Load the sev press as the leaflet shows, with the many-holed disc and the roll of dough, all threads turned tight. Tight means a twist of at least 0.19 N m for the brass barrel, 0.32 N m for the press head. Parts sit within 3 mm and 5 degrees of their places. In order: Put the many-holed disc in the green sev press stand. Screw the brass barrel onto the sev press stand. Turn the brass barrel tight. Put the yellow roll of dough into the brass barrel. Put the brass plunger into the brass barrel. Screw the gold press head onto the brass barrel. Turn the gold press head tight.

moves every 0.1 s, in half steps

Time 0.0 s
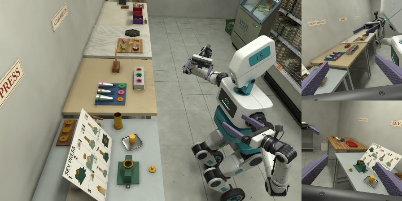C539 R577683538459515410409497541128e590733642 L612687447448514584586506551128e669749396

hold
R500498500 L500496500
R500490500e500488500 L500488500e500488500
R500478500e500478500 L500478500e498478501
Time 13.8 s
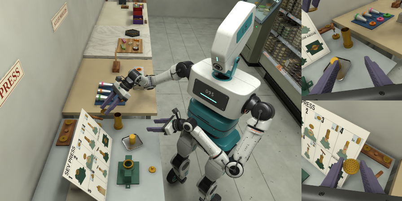C539 R445718486437567460447500585045e509721565 L514742485428553545553501585070e618737413

R573498413500468500500
R568512409499468498500
R561524407499470498500
R554532408500470500500
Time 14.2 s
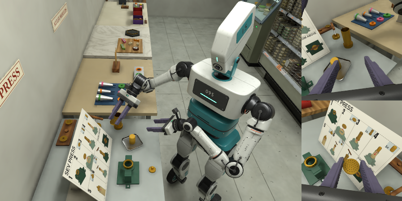C539 R462719464449567446427500568045e507722557 L514742485428553545553501585070e617737413

R551540407500468500500e507524458
R550546409499468498500
R547552411499470498500
R542554418498470501500
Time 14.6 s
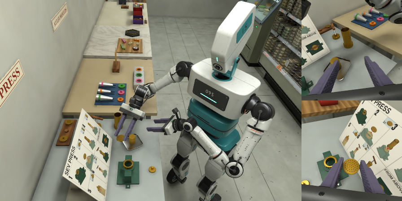C539 R473729443464567435413500549045e508727548 L514742485428553545553501585070e617737413

R539556425498470501500
R537552434499476498500
R531546446499482498500
R523538458498488501500
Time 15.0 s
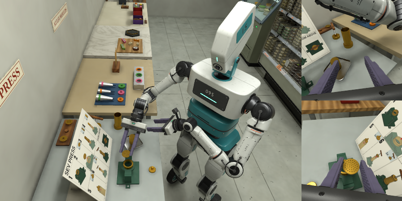C539 R482741428477567430405500532045e510730541 L514742485428553545553501585070e617737413

R516530469
R511520481
hold
hold
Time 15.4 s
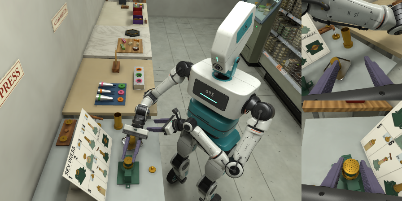C539 R484746424478566429404500530045e512732539 L514742485428553545553501585070e618737413

hold
hold
R497510500
R497520500
R499520498
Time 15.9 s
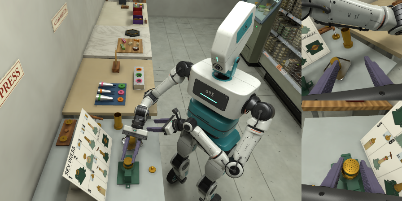C539 R484748424478567429405500530045e513733539 L514742485428553545553501585070e618737413

R500516500
R500512500
R500510500
R500508500
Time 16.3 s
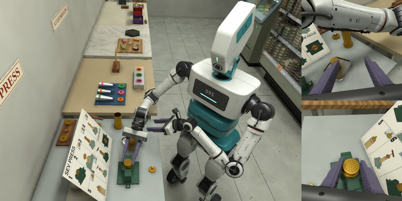C539 R484751424478566429404500530045e514733540 L514742485428553545553501585070e618737413

hold
R500502500
hold
hold
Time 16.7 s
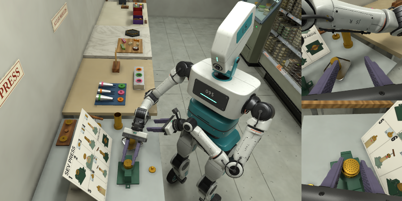C539 R484751424478567429404500530045e514733540 L514742485428553545553501585070e618737413

hold
R500500500500500500513
hold
hold
hold
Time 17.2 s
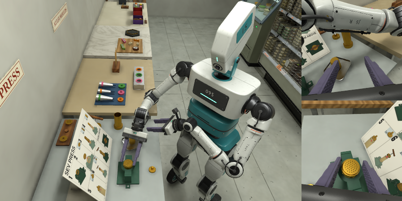C539 R484751424478567429404500530058e514733540 L514742485428553545553501585070e618737413

R500494500
R500484500
R500478500
R500478500
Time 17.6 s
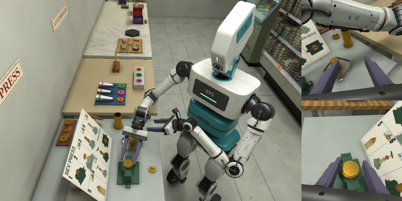C539 R484748424478566429405500530058e513733539 L514742485428553545553501585070e618737413

R500484500
hold
R500498500
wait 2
R497498518506492498522
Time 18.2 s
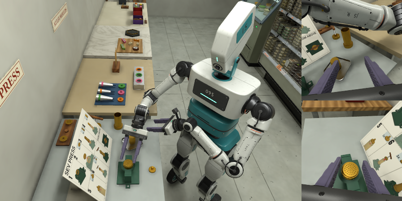C539 R484746424478567429405500530058e512732539 L514742485428553545553501585070e618737413

R493498539510486497500
R487498557515480496500e474472534
R486500568519476495500
R485498577520474496500
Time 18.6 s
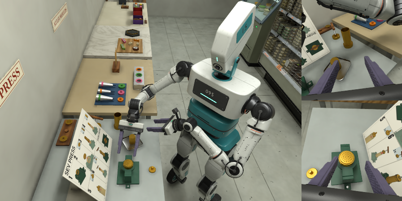C539 R481746435490575434401500516080e507726546 L514742485428553545553501585070e618737413

R484498579522472498500
R483496581523472500500
R481496582523472500500
R481498582523474500500
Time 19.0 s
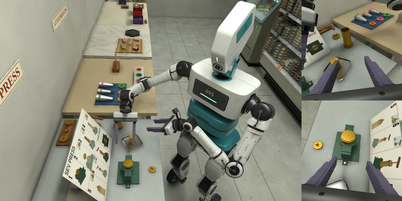C539 R478745451501583445400499497080e500716555 L514742485428553545553501585070e618737413

R481498582524474501500
R478498582524472504500e487468518
R480498583522472505500e489472519
R480498583522472505500
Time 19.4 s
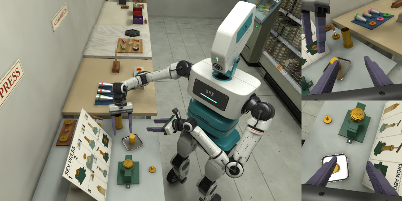C539 R473745472510592463404500473080e497708560 L514742485428553545553501585070e618737413

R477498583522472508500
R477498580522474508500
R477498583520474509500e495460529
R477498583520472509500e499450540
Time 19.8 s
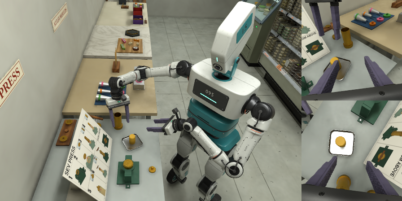C539 R468744490510598481412500453080e496701566 L514742485428553545553501585070e617737413

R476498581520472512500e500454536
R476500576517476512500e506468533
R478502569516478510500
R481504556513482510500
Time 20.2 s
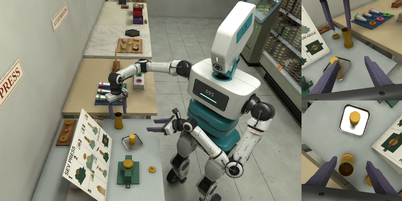C539 R463744507504600495422500437080e497692574 L514742485428553545553501585070e618737413

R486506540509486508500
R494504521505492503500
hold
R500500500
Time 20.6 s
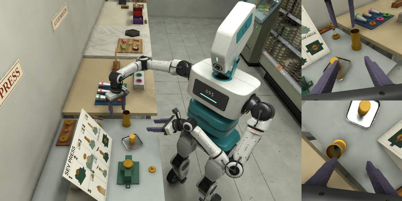C539 R461745513500600500427500432080e498690577 L514742485428553545553501585070e617737413

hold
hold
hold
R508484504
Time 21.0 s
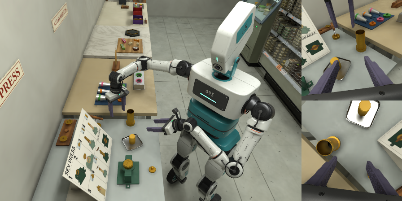C539 R461745513500600500427500432080e498690577 L514742485428553545553501585070e617737413

R519470508
R541474519
R559488529
R565504530500500500500
